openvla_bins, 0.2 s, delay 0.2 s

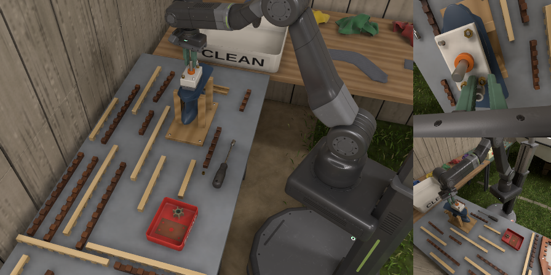R -58 -268 1389, 0 67 74, -88 -36 33, 16. Base. Camera 1115, 0 -67 -74

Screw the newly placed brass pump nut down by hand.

128 128 128 128 128 128 0 128 128 128
